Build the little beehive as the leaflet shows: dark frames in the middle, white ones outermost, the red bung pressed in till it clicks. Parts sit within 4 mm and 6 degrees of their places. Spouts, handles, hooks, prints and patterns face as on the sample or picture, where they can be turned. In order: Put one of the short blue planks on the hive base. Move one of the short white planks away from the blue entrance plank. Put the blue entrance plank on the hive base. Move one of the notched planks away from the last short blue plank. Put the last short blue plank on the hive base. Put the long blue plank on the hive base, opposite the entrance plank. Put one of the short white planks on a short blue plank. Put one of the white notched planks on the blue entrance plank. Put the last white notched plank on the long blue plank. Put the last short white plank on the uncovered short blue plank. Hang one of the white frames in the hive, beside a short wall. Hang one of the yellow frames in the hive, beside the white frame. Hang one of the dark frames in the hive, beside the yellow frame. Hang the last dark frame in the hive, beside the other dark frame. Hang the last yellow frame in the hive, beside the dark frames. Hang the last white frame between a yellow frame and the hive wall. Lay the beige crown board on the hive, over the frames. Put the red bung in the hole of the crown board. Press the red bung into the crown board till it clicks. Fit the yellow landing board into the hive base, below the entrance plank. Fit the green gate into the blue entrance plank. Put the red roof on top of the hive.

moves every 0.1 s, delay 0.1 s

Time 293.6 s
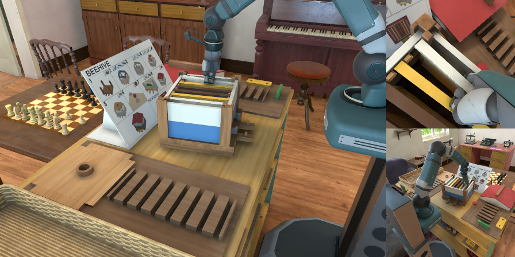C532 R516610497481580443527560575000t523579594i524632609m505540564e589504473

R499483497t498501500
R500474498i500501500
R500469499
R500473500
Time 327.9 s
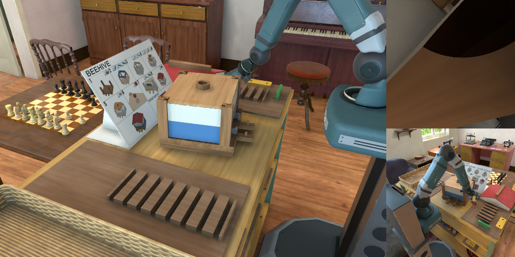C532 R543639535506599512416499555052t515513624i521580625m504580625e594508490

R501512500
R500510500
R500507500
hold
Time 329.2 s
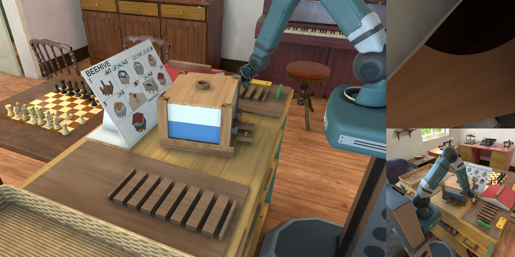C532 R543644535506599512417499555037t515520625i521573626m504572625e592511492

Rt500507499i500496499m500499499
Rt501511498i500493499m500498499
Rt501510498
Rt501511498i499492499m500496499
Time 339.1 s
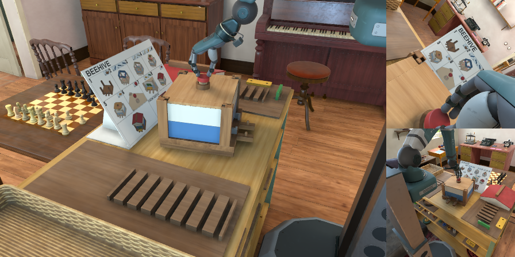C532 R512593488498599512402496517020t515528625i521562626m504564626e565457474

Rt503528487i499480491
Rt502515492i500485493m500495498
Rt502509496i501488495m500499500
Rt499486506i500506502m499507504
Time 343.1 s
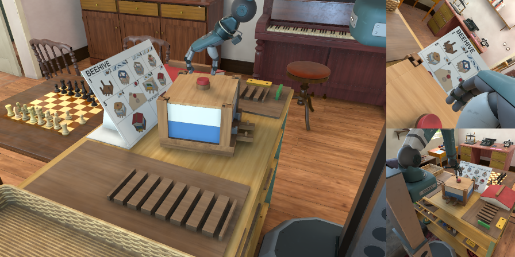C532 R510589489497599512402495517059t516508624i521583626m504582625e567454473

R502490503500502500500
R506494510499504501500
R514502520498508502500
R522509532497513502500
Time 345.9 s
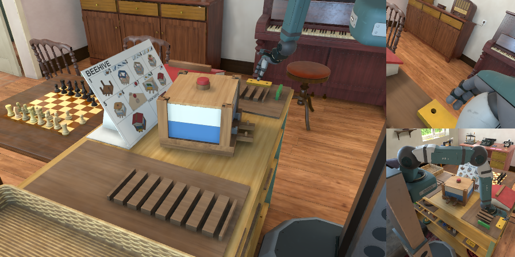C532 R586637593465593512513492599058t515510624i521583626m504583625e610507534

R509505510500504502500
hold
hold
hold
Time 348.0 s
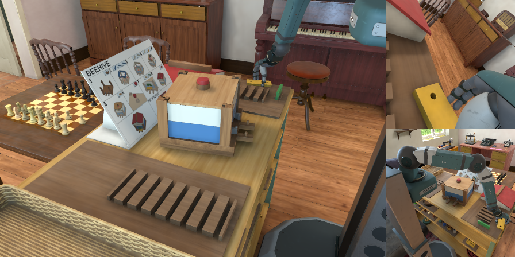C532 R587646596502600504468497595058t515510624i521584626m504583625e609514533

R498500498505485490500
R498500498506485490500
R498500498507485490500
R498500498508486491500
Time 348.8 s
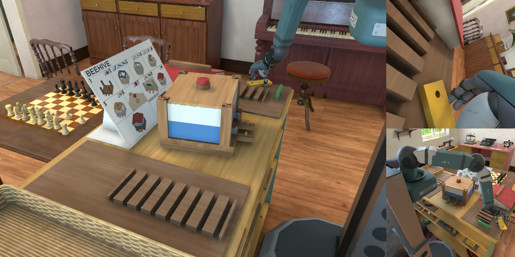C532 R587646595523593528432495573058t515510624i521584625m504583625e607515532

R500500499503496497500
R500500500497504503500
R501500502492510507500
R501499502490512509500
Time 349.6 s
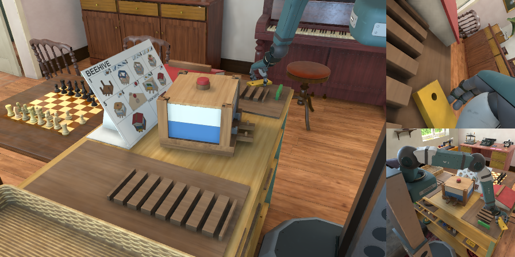C532 R587646596517597515445497583058t515510624i521583626m504583625e608514533

R501500501495512508500
R501500501496509506500
hold
hold
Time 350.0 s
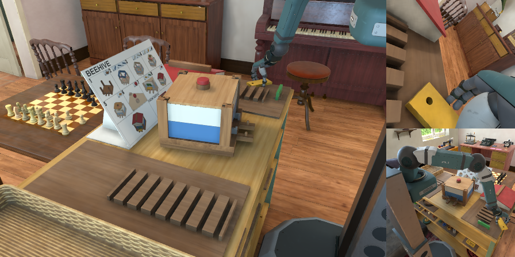C532 R587646596508600506459498591058t515510624i521583626m504583625e609514533

R500500500500500500500
hold
Rt501501500
R501501499500499499500i500499500m500499500
R501501499501498499500t500501500
R501501499
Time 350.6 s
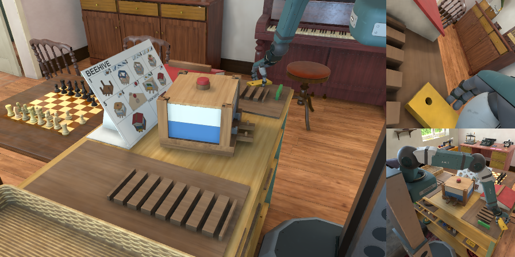C532 R587646596508599506458498591057t516511624i521583626m504583625e609514533

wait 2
Rt499505500i500496500m500495500
hold
Ri500495500m500495500
Rt499505500i500495500m500495500
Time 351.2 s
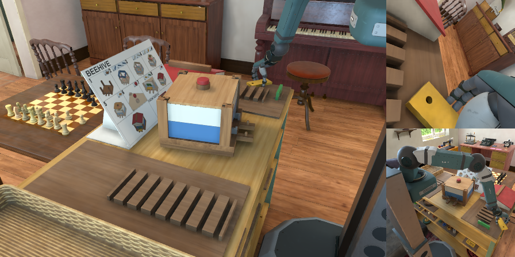C532 R588646595509599506458498591051t516513624i521579626m504578626e609514533

Ri500495500
Rt499501500i500499500m500499500
Rt499506499i500497499m500499499
Rt500512499i500494499m501497499
Rt500515499i500492499m501496499
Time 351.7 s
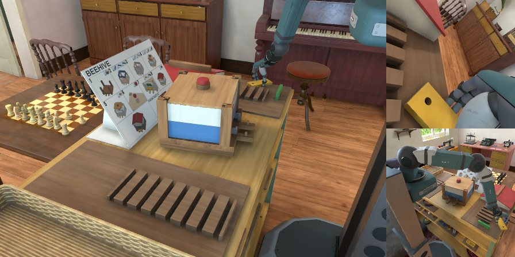C532 R588646595509599506458498591048t516513624i521576626m504575625e609514533

Rt500515498i500493499
Rt500516498i500492499m500495499
hold
hold
R499489499
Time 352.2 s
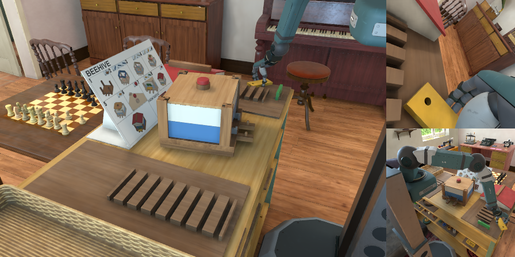C532 R588646595509599506458498591045t516514624i521574626m504574625e609514533

R498477495500499500500
R495471481500497499500
R493474464500494498500
R490483452500493498500
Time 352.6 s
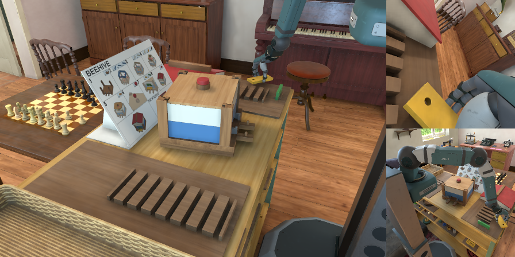C532 R586637590509599507455498589045t516514624i521574626m504574625e606500533

R488493446499492498500
R487498444499492499500
R487498444499491499500
R488498443499491499500
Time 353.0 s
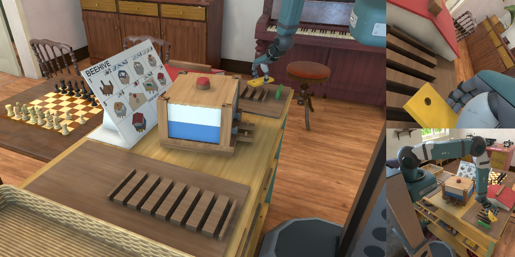C532 R581634567511599508445499583045t516514624i521574626m504574625e598494529

R488498443499491499500
R487498443499491500500t502515498i499491498
R487498444498491500500
R487498444498491500500
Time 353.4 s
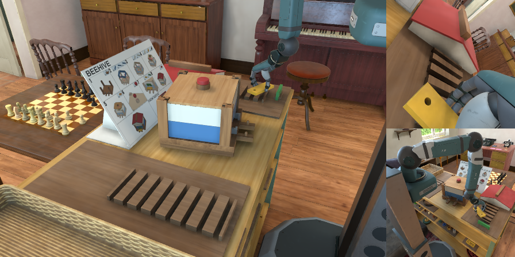C532 R576633543510599508434501575045t516514624i521574625m504574625e588492524

R487498443498490501500
R487499444499490502500
R486500445499489502500
R485501446501487503500
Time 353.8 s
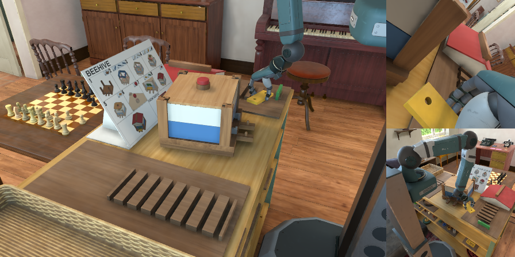C532 R571632520508599508424501565045t517514624i521574625m504574625e576494514

R484502448502485504500
R484503451503485504500
R484504453503485505500
R484503458503486506500
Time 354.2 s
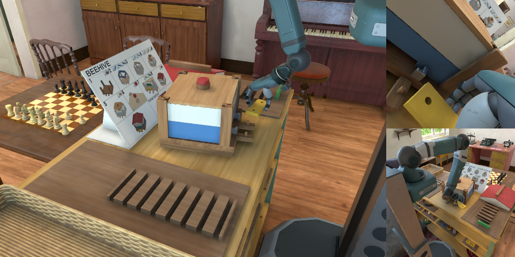C532 R564633499500599513412494546045t517514624i521574625m504574625e563501500

R485503461503487507500
R485502465503488508500
R486502469503488507500
R489502475502491506500
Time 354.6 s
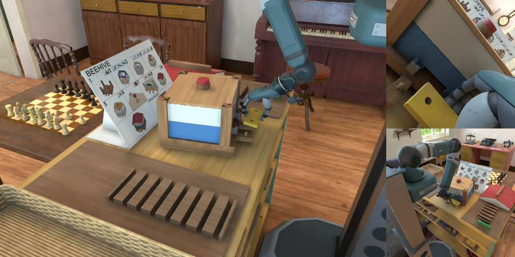C532 R557634484487598516406483528045t517514624i521574625m504574625e555508486

R493502482501494504500
R496501491500497502500
R498500497500499501500
hold
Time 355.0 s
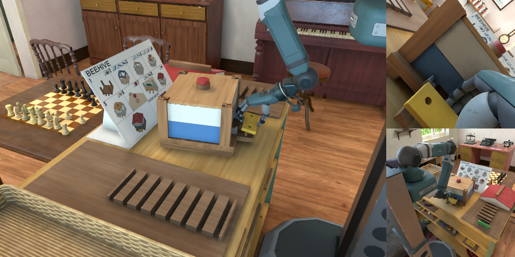C532 R554634478482597517405478520045t517514624i521574625m504574625e554511481

hold
R497501500500499499500
R495503501
R495504501501499499500
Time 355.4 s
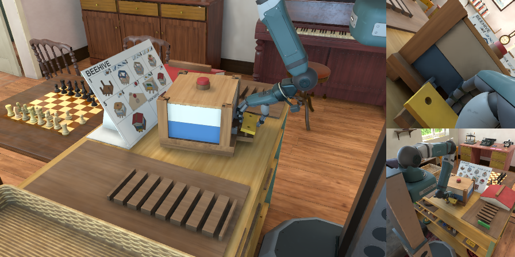C532 R553635478482597517404479520045t517514624i521574625m504574625e553511480

R498505500
R499505500
R499506500
R499506500
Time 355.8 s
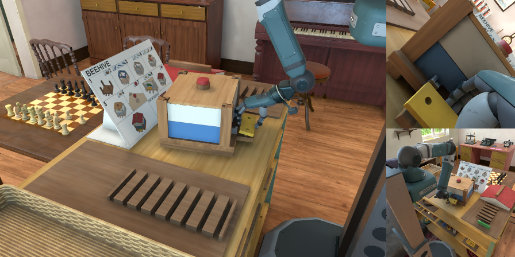C532 R552637478482597517404479519045t517514624i521574625m504574625e554512480

R500505500
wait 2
R500500500
hold
Rt499492500i500499500m500499500
Rt499489499i500499500m500499500
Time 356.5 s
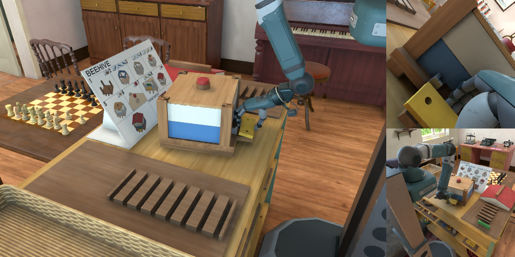C532 R552639478482597517404479519045t517514624i521574625m504574625e554514480

Ri500499500m500501500
R500500500500500500500i500499500m500501500
Rt499499500i500499500
Rt500502501i500499500m500499500
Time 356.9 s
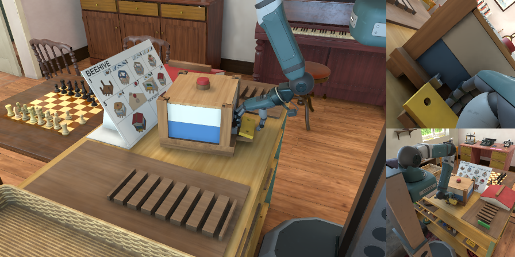C532 R552639478482597517404479519056t515504624i521574625m504575625e554514480

Ri500500499
Ri500500499
Ri500500501
Rt500501500i500500501
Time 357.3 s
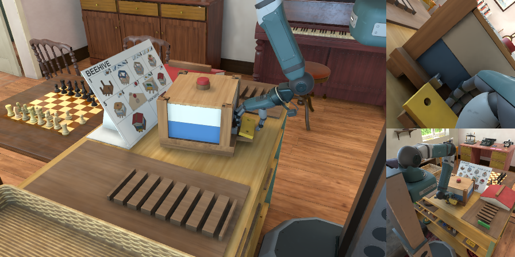C532 R552639478482597517404479519054t516506624i521575625m504574625e554514480

hold
hold
R503490499
R507480500
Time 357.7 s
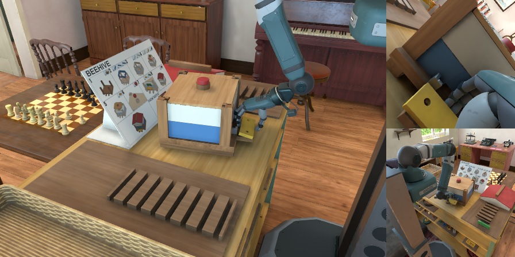C532 R552637478482597517404479519053t516506624i521575626m504574625e554512480

R513479508499504497500
R518484517498508493500t500502500
R518491527496511489500
R517497534495513488500t500502500
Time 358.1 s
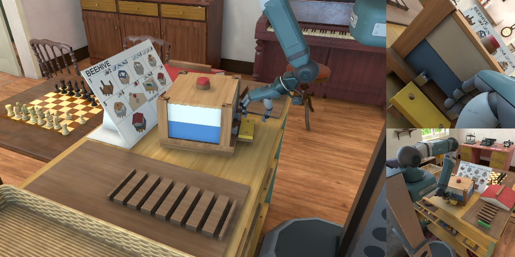C532 R559630484493599515405488529052t516507624i521575626m504574625e556502488

R516500537494514487500
R516500538493514487500
R515499538492514488500
R516499538492513489500
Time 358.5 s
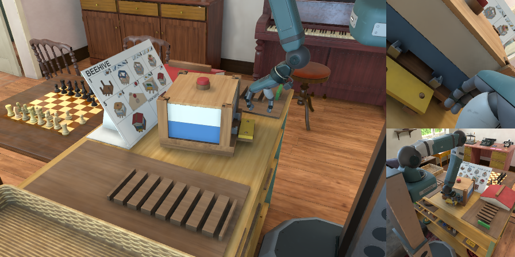C532 R567631499512599504413509548051t516508624i521575626m504574625e566491503

R515500537491514490500
R515500534491515492500t499501500
R513499529492516494500
R511499524492516497500t500501500
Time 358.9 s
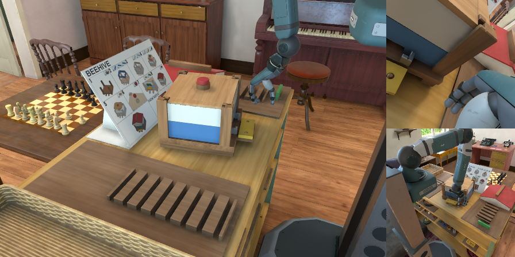C532 R573630512523596487427526563051t515509624i521575626m504574625e576485513

R509499518493517499500
R509500514495518501500
R508500511495519502500
R507499510495519503500
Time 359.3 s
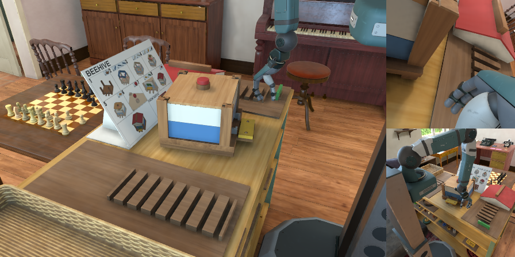C532 R576630517518595474443531576050t515509624i521575626m504574625e581484517

R506499509496519503500
R506499509496519503500
R507499509496519502500
R507499509496518502500
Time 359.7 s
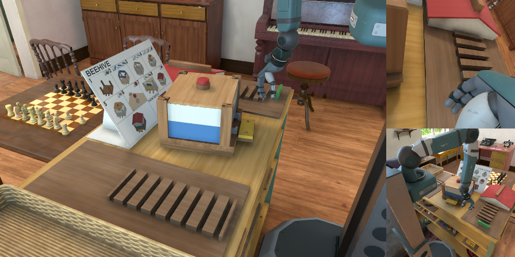C532 R578630521504593464468536588050t515509624i521575626m504574625e586483520

R506499510496518502500
R506499510496519503500
R506499510496519503500
R506499509496519503500
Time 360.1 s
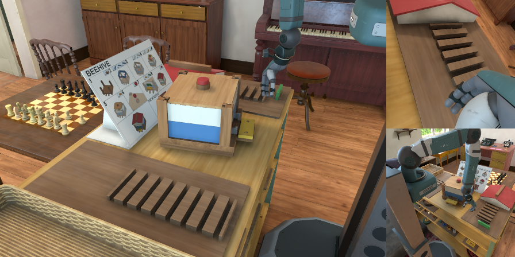C532 R580629525489591459492540591050t515509624i521575626m504574625e590483523

R506499509496519502500
R506499510497519502500
R506500510497519502500
R507500510497519502500
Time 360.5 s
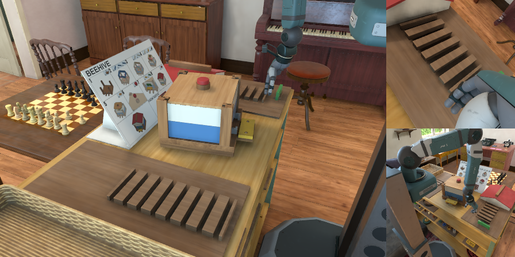C532 R582629529474588460516545588050t515509624i521575626m504574625e594482525

R507499509497519502500
R506499510497519502500
R506499510497519502500
R506499510497519502500
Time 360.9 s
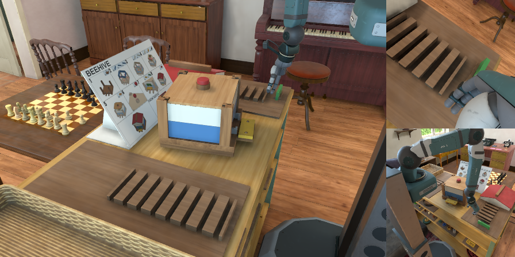C532 R584628533460585465538550578050t515509624i521575626m504574625e597482527

R507499510497519502500
R507499510497519502500
R506499510497519502500
R506499510497519502500
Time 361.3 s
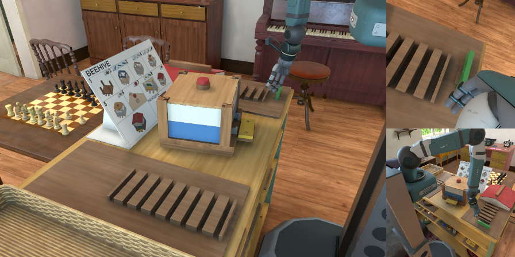C532 R586628538448582474556555562050t515509624i521575626m504574625e600482528

R507500510497519502500
R507500510497519502500
R507499510497519501500
R506499510497519501500
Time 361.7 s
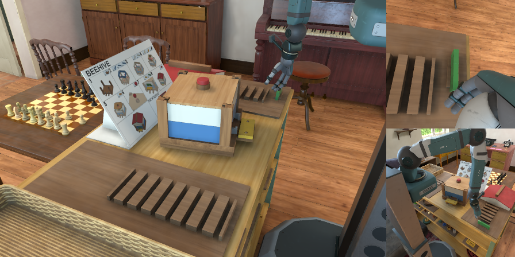C532 R588628542441580485568559544050t515509624i521575626m504574625e602482529

R506499510497519501500
R507499510498519501500
R507499510498519501500
R507500510498519501500
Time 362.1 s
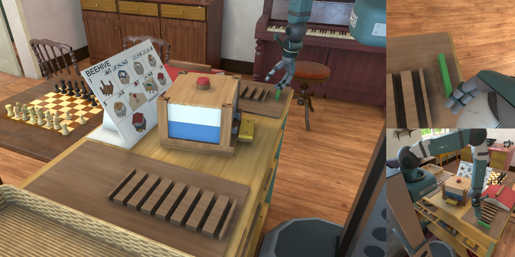C532 R591627547437578499576562521050t515509624i521575626m504574625e605481530

R507500510497519501500
R507499511497519501500
R507499510498519501500
R507499510498520501500
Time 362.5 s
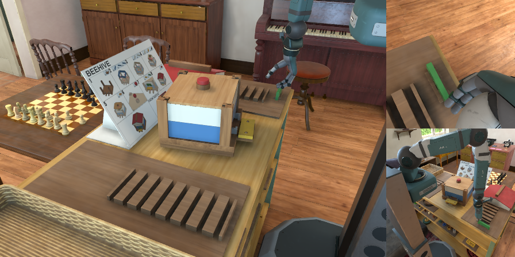C532 R594627552438577516577563493050t515509624i521575626m504574625e607481531

R507500510498520501500
R506502510498518501500
R504507507498512500500
R502511503499506500500
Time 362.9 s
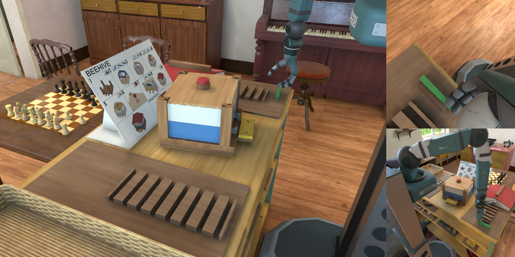C532 R597628557443577529572563472050t515509624i521575626m504574625e609483531

R501509501
hold
R500500500500500500500
hold
hold
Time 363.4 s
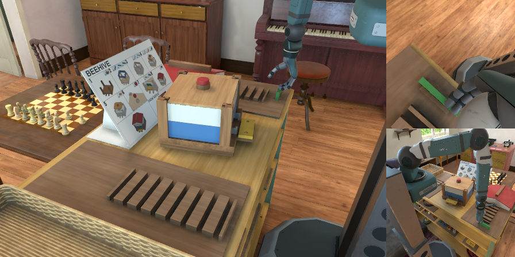C532 R597630557444577530572563471050t515509624i521575626m504574625e609485532

Rt516509501i501510500m500505501
Rt542529494i502533495m500526503
Rt553552478i504554483m500549497
Rt536568461i505551476m500563482
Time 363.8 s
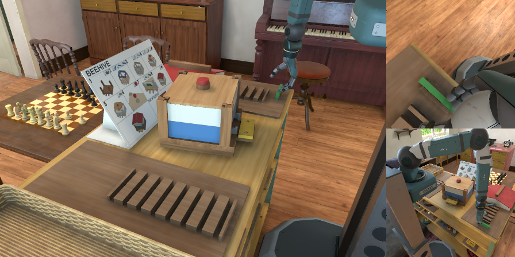C532 R597630557444577530572563471049t557535619i523608621m504589628e609485532

Rt496570454i504534477m501564474
Rt483545469m501558472
Rt488518488i500504496m500512490
Rt496503498i499492506m500496503
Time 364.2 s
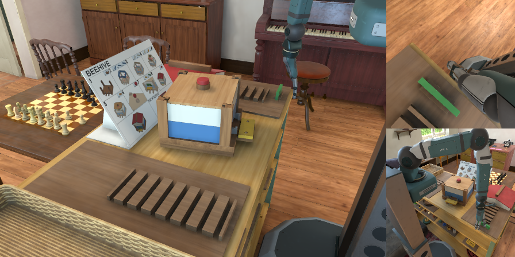C532 R597631557444577529572563470031t560601576i527642599m504652604e609485532

Rt502499501i498470515m500477514
Rt504496503i497453509m500455513
Rt503497503i498454497m500449502
Rt503496502i499471492m500461493
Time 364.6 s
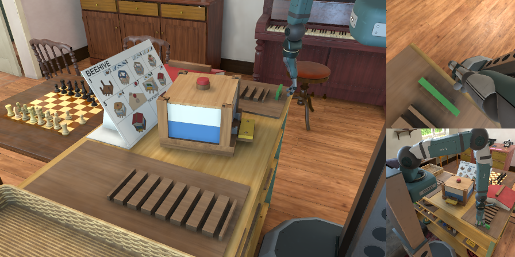C532 R597630557444577530572563471000t563599578i523593610m504605619e609485532

Rm500480493
Rt501498501i500496498m500491497
hold
Ri499491495m500489494
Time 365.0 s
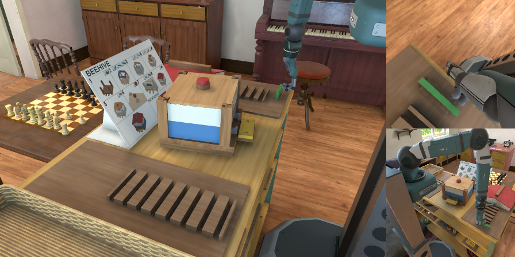C532 R597630557444577530572563471000t564596579i523581605m504585611e609485532

Ri500493495m500492494
Rt498501500i500493496m500492495
Rt497501500i500493496m501493496
Rt501499500i500496500m500496500
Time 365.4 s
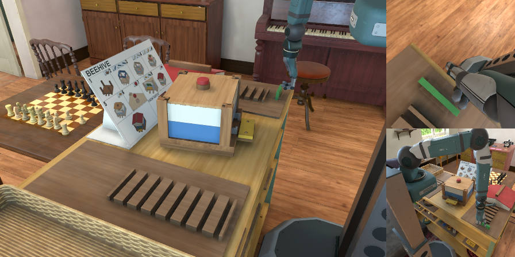C532 R597630557444577530572563471000t562597579i523571599m505573604e609485532

Rm500499501
hold
hold
Rt506494502
Rt505488506
